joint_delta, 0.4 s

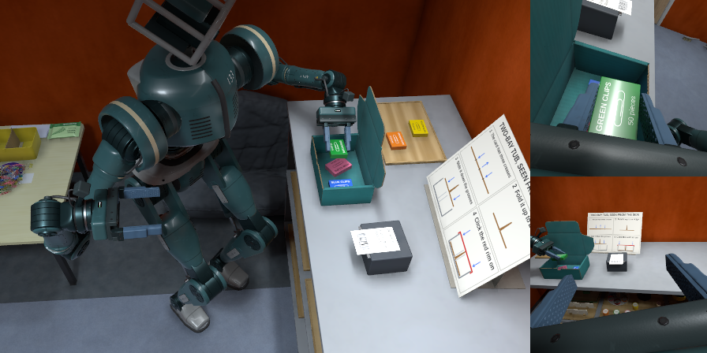R joints -11 40 70 131 -53 85 -35, 280 -339 1154, 63 77 -11, 78 -60 18, 110. L joints -30 38 33 136 -94 67 -33, 345 270 921, 58 -62 -53, -70 -71 8, 49. Torso joints 363. Base. Camera 873 -684 1972, -44 51 -74, 76 65 0

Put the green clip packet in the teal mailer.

L662566292468346467608495
